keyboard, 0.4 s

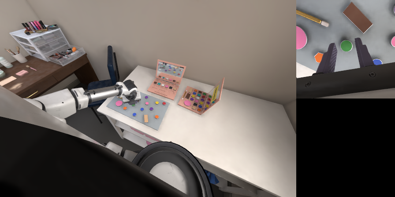R -111 579 425, -6 96 28, 97 -1 24, 36. Base. Camera 622, 0 78 62, 100 0 0

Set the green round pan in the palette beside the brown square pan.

> f12
